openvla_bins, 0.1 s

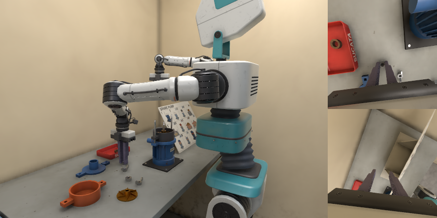R -30 -72 1408, -1 99 16, 96 5 -28, 50. L -208 269 1077, 0 99 16, 84 9 -53, 19. Base. Camera 457, 1 -99 -16

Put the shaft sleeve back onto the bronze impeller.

128 128 128 128 128 128 100 133 118 127 128 128 128 1 128 128 128
